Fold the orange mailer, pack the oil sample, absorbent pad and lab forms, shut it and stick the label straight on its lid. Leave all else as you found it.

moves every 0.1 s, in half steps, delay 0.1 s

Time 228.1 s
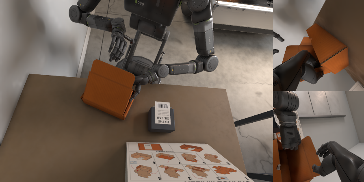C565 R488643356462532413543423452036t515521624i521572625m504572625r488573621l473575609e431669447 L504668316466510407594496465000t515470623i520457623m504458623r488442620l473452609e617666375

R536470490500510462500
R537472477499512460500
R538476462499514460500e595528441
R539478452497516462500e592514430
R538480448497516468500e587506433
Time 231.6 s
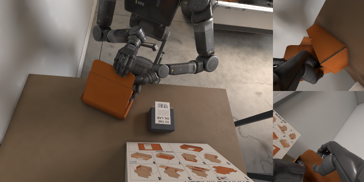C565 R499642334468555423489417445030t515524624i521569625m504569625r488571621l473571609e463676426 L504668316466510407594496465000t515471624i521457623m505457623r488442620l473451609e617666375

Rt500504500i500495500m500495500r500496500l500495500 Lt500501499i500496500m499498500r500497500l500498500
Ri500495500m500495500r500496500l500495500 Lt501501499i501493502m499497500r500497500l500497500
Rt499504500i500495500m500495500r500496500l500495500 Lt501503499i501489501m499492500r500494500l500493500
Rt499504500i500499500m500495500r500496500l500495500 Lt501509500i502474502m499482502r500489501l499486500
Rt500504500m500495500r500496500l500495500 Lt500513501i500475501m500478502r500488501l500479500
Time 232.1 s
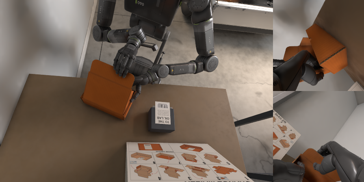C565 R499642334468555423489417445017t515530624i521562626m504561626r488564621l473563609e463676426 L505669316466510407594496465013t515476623i521448624m503448623r488435621l473443609e617666375

Rt500504500i500501500m500497500r500496500l500495500 Lt500515501i500478501m501478502r500483501l499477500
Rt500504500m500500499r500496500l500495500 Lt500516501i499480501m501480501r500485501l500483500
Rt500504500r500496500l500495500 Lt500510500i500485500m500483500r500485500l500486500
Rt500504500r500496500l499500500 Lt500504500m500488500r500493500
Rt500504500r500496500l500501500 Lt500499500r500498500
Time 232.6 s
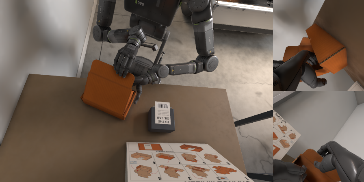C565 R499642334468555423489417445011t515535624i521563626m504560625r488558621l472558609e463676426 L505669316466510407594496465063t515495624i521417625m504418625r488413622l472415610e617666375

Rt500504500r500495500 Lt500497500r500502500l500498500
Rt500504500r500501500 Lt500496500
Rt500504500
Rt500504500
Rt500504498i500496499m500499500r500499499l500499500
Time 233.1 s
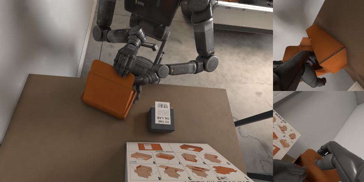C565 R499642334468555423489417445006t515541624i521563626m504560625r488558622l473559609e463676426 L505669316466510407594496465061t515491624i521416625m504416625r488415622l472413610e617666375

R499498501t501512495i500491497m500496499r500498499
Rt502518492i499487496m500494498r500497499
Rt502518492i499488496m500494498l500498499
hold
Rr500497499
hold
Ri500490497
L500498503
hold
L502498507
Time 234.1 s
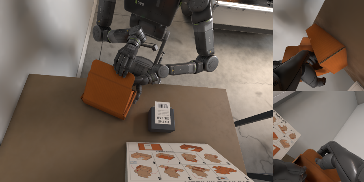C565 R499642334468555423489417445000t515546623i521559625m504558625r487557621l472558609e463676426 L505669316466510407594496465061t515491624i521416625m504416625r488415622l472413610e617666376

L506496522
L513494539
L522490556
L528488564
L542494555500502492500
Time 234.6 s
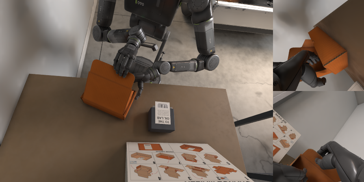C565 R499642334468555423489417445000t515546623i521559625m504558625r487557621l472558609e463676426 L508668324466510407594496465061t515491624i521416625m504416625r488415622l472413610e622667382

L556500533499504486500
L577506503503508476500
L586504478509510473500
L566478455521506481500
L539452443532498495500
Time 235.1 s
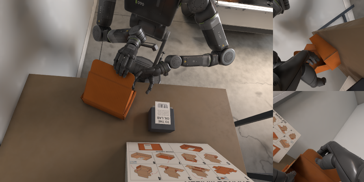C565 R499642334468555423489417445000t515546623i521559625m504558625r487557621l472557609e463676426 L523668328463517409591484461061t515491624i521416625m504416625r488415622l472413610e637652379

Ri499489496l501500500 L516432439538492503500
L508432439540490504500
L506430438538490506500
L503436440538490506500
Rt501516493l499500500 L494450442540492504500
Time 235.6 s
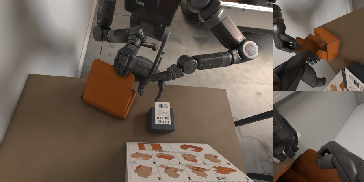C565 R499642334468555423489417445000t516546623i521559625m504558625r487557621l473558609e463676426 L529655313468544416592496462061t515491624i521416625m504416625r488415622l472413610e640629366

L478468444541494500500
L458494445541496494500
L441516448541498489500
L430534452538498486500
L427538452536500485500
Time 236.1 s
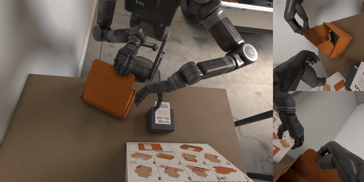C565 R499642334468555423489417445000t515546623i521559625m504558625r487557621l472558609e463676426 L522652299474573437594506467061t515491624i521416625m504416625r488415622l472413610e623626351

L426542453536500485500
L426542453536500485500
L421546459536498485500
L415548468532498486500
L411548496522500491500
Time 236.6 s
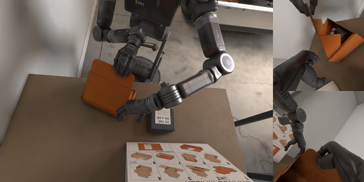C565 R499642334468555423489417445000t515546623i521559625m504558625r487557621l472558609e463676426 L504664288484592463595504469061t515491624i521416625m504416625r488415622l472413610e591627341

L410544523510500495500
L426538538e448512503
L450528539
L482520537
L500516538
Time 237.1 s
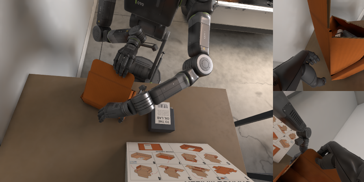C565 R499642334468555423489417445000t515546623i521559625m504558625r487557621l472558609e463676426 L486674294487595470595503469061t515491624i521416625m504416625r488415622l472413610e579630341

L508508524
hold
L500498503
hold
L500498503
R500502503493500502500
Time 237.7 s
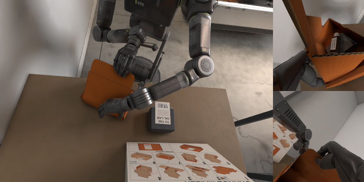C565 R499642334468555423489417445000t515546623i521559625m504558625r487557621l472558609e463676426 L487676298487594470595503469060t514491624i521416625m504416625r488415622l472413610e581631341

R499510504483502506500e482504516
R500520506472502512500e476506526
R500526506465502514500e473506529
R499530504464502515500
R499532501464502515500 Lt502500500
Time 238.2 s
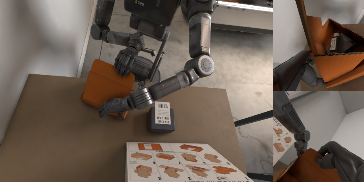C565 R499644335463533413496406466000t515546623i521559625m504558625r487558621l472559609e458678431 L487676298487594470595503469060t514490624i521416625m504416625r488415622l472413610e581631341

R497540500462502517500
R497548500462500517500t500514494m501494498l501497499
R496554496464500515500 Lt505501501
R493558490465500514500t502515493r501497499l501497500
R489556482474500511500 Lt506501501
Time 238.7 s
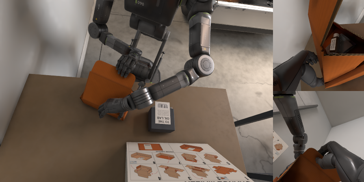C565 R500652336460499408510401497000t515548622i521561625m504560626r487559622l472559609e456677432 L487675297487594469595503469060t512490624i520415625m504416625r488415622l472413610e581631341

R488552475483500506500 Lt507501500
R489540476492500503500 Lt508501500
Rt502517492m500493497r500499500l500498499 Lt506501500i501501500
Lt503496500i501503500m500502500
Lt503492500i501505500
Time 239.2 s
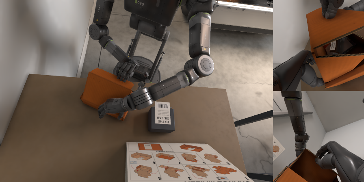C565 R499658334461487409514401508001t516546623i521562626m504562626r488558622l473556609e457676429 L487675297487594469595503469060t512490624i520416625m504416625r488415622l472413610e581631341

Lt503494500i501503500
R494508492507500498500t501514494i500490497m500493498 Lt503497500i501502500
R495508493515500495500t500505498i500497499m500498499r500499500 Lt503500500i501501500m500499500
R496508496522500491500t500499500i500501500m500501500r500501500l500501500 Lt503501500i501500500
R497506497528500488500t500499500i500501500m500501500r500501500l500502500 Lt503501500
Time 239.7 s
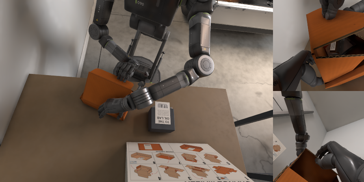C565 R499659334460494408512401502005t516544623i520564626m504564626r487559622l473556608e457677431 L487675297487594469595503469056t512487624i520417625m504417625r488415622l472413610e581631341

R496504499528498488500t500499500i500501500m500501500r500502500l500503500 Lt503501500
R496504499526498489500t500499499r500502499l500503500e492504514
R496506499525500491500t500494499i500503499m500502499r500505499l500507500 Lt503502500i501500500
R496510496522500491500t499483500i500508499m500508499r501506499l500513501
R494512495521500492500t499475500i500514499m500513499r501511500l499515501
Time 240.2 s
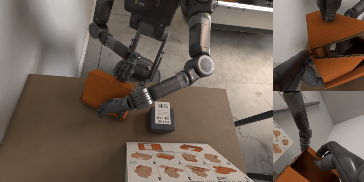C565 R499660334461515409504402482021t515535623i520571626m504571625r487565621l473564609e456679434 L487676297487594470595503469057t512488624i520417625m504416625r488415622l472413610e581631341

R494510495519500491500t500480500i501513499m501513499r500511500l500513501
R497506497519500491500t500491500i501509499m501509499l500508500
R500496503524500489500r499504500
R503482511526500489500t500502501m501500500
R503470514529500486500i500499500m500498501
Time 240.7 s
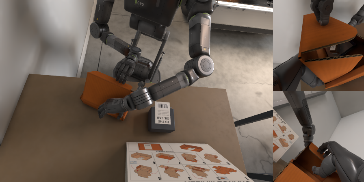C565 R499661334463534413496406465053t515517624i521585624m505586624r487577621l473578609e458680437 L487676297487594470595503469057t512488624i520417625m504416625r488415622l472413610e581631341

R503460514532500486500i500497500m500496501
R502448510533500485500i500496501m499495501e525498479
R502436504533500485500i500496501m499495501r500499500e530492459
R501426501535500483500i500496501m499496501e540484439
R503420497536500485500m500498500e548474422
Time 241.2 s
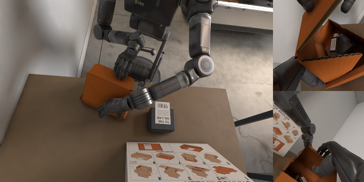C565 R499649336469561427485421441047t515518625i521581625m504580626r487577621l473578609e465679430 L487676298487594470595503469058t514489624i521417625m504416625r488415622l472413610e581631341

R504416496536500485500m500497500e537452401
R503414491536498485500m500497500e518428386
R493426472535498486500i500498500m500496500e497412388
R483444451534500487500i500497500e482406402
R472474436526500489500i500497500e465418429
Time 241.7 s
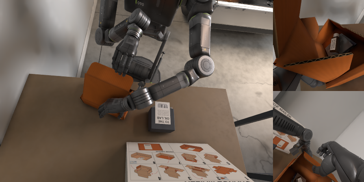C565 R499632331478583449477445420043t515518625i521578626m504576626r487577621l473578609e468662405 L487676298487594470595503469058t514489624i521417625m504416625r488415622l472413610e581631341

R468492432519500491500e456434454
R474500454511500494500e467462477
Ri500499500e486484492
hold
R500498503
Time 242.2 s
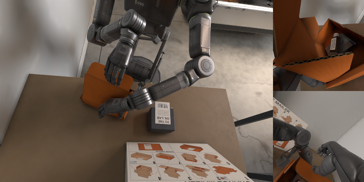C565 R495632322482589458475454415042t515519625i521575626m504575626r487577621l473578609e463653398 L487676298487594470595503469058t514489624i521417625m504416625r488415622l472413610e582631341

hold
R502512504e487502505
R503534511503500497500e474504511
R508552521506498497500e475516521
R508554529
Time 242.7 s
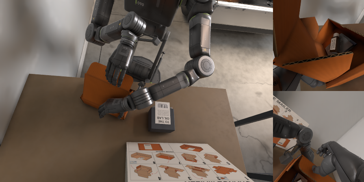C565 R496637323483589459475455414041t515519625i521575626m504575626r487577621l473578609e459654400 L487676298487594470595503469058t515489624i521417625m504416625r488415622l472413610e582631341

R511556532504500498500
R509554525t500498500
R506556517504500498500
R503556508
R497552500
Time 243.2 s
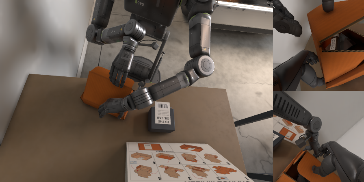C565 R498651329484591461475459413043t515517624i521575626m504575626r487577621l473578609e459662407 L487676298487594470595503469058t515489624i521417625m504416625r488415622l472413610e581631341

R493550490
R489544482500500500500e489510515
R488540478501500499500t500503500e489504509
R488528481
Rt500507500
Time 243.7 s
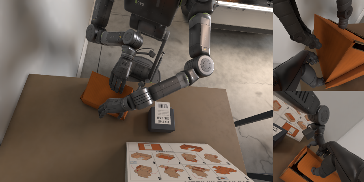C565 R497661325485592463475460412047t515513625i521575626m504575626r487577621l473578609e457664411 L487676297487594470595503469058t513489624i520417625m504416625r488415622l472413610e581631341

Rt500508499
R497500497t500509499
Rt499510499
hold
Rt500509500
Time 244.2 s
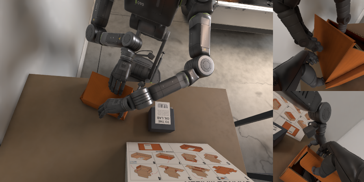C565 R496662325485592463475460412044t515516624i521575626m504575626r487577621l473578609e457664411 L487676297487594470595503469058t513489624i520417625m504416625r488415622l472413610e581631341

Rt500509500
hold
Rt500507499
hold
Rt501505499
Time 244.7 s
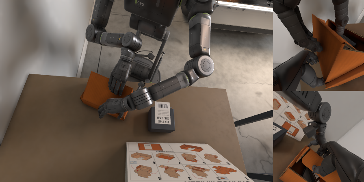C565 R496662325485592463475460412041t514520624i521576626m504575626r487577621l473578609e457664411 L487676297487594470595503469058t513489624i520417625m504416625r488415622l472413610e581631341

R499506504493500505500
R500518511482500508500
R503528517478500509500t501503499
R505532518482500508500i500498499
R505526515499500501500t500502500m500500499
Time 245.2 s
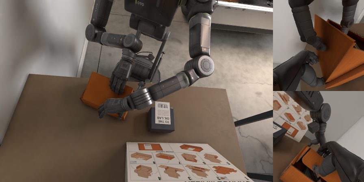C565 R497665326481586453477450417041t515521624i521577626m504576626r487577621l473578609e456667415 L487676298487594470595503469058t513489624i520417625m504416625r488415622l472413610e581631341

R500516511517500494500t500502500m500499499
R499508507531500488500i499496500
R499508507536500485500t500506500i500497500r500496500l500496500
R502512510536500485500t500509499i500497500
R503516511535500486500m500496500e513488480
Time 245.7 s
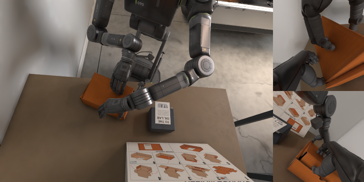C565 R498669329489595472473470408046t515518625i521578625m504579625r487574621l473575609e459668414 L487676298487594470595503469058t514489624i520417625m504416625r488415622l472413610e581631341

R503522511529500489500t500508499i500496500
R502528513522500491500t500506499r500499500
R502524510514500494500t500507499i500495499m500494499l500499500
R502514507508500497500r500498500l500498500
Rt500503500i500497500
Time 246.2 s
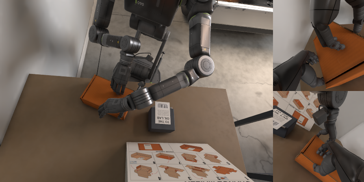C565 R499673332495599487472486405036t515525623i521575625m504577625r487572621l473574609e460667413 L487676298487594470595503469058t514489624i521417625m504416625r488415622l472413610e581631341

R499506501t500502500r500498500
Rt501500500i500499500l500499500
R499498504t500499500i500500501 L499492499t501497500i500504500m500503500r500510500l500510500
R498468514t500498500i500501500m500501500 L492466485t502489500i500508500m500505500
R490438529501498501500t500496500i500499500r500502500l500503500e484482482 L489436474500498500500t502481498i500512499m500507499
R459434544500490500500t500494501i500501500m500502501r500506500l500506500e433468495 L496410480500494506500t502477496i500513498m500508499r500504500l500503499
